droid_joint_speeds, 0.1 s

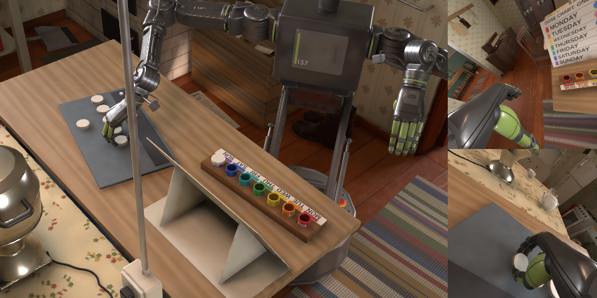R joints 81 91 -98 104 49 -60 75, 405 -564 29, -1 0 -100, 68 -73 -1, 34, tips 16 24 124, 24 72 125, 6 74 125, -10 40 60, -21 40 54. L joints 93 61 -59 120 77 -98 53, 437 246 285, 0 0 -100, -100 0 0, 96, tips 15 12 123, 21 -106 124, 4 -106 125, -13 -107 122, -28 -104 102. Torso joints 338. Base. Camera 1689 77 1262, -72 -17 -67, -26 96 4

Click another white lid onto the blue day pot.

[0.11, 0.07, 0.20, 0.15, 0.15, -0.24, -0.19, 0.80, 0.000, 0.000, 0.000, 0.000, 0.000, 0.000, 0.000, 0.000, 0.000, 0.000, 0.000, 0.000, 0.000, 0.000, 0.000, 0.00, 0.00, 0.00, 0.00, 0.00, 0.00, 0.00, 0.00, 0.000, 0.000, 0.000, 0.000, 0.000, 0.000, 0.000, 0.000, 0.000, 0.000, 0.000, 0.000, 0.000, 0.000, 0.000, 0.000, 0.000, 0.000, 0.00]
